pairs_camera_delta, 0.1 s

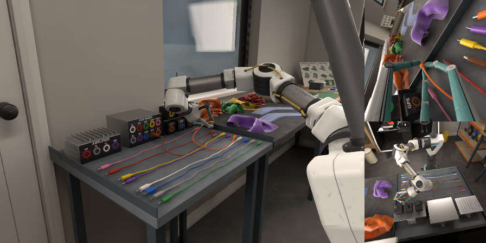R 137 12 1213, 57 32 76, -33 93 -14, 7, tips 0 -21 199, 4 1 199, -5 2 199. Base. Camera 357, 0 -97 -26

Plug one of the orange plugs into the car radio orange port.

position x=-1 y=-7 z=-2 rotation rx=+1.5 ry=+0.4 rz=-1.7 grip=-2 thumb thumb_x=+0 thumb_y=+5 thumb_z=-2 index index_x=-10 index_y=-5 index_z=-4 middle middle_x=+9 middle_y=-4 middle_z=-4 | base forward=+0 left=+0 turn_left=+0.0
